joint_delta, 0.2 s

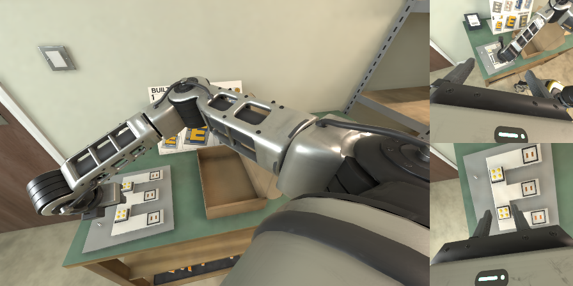R joints 88 7 -109 89 -116 81 116, 482 -16 92, 38 -21 -90, -47 -88 0, 44. L joints 59 48 -9 121 -77 97 0, 381 171 420, 32 -70 -64, -91 -42 0, 110. Torso joints 461. Base. Head -44 40. Camera 101 -59 523, 55 -53 -65, -70 -72 0

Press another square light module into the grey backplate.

R558515530535547531475500 L497501501501499499499500 T501 B500500500
